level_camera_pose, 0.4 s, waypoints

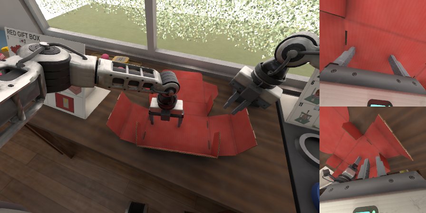R 229 346 291, -25 97 6, 73 23 -65, 20. L 25 486 329, 0 100 1, 99 0 -12, 98. Base. Head 8 50. Camera 501, 0 76 65, 100 0 0
R557586323475597506573523435020 L506622332500600501599500488098 B500500500 E500500

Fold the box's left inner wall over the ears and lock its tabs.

R555587331483598506553514416037 L506625332500600501599500488099
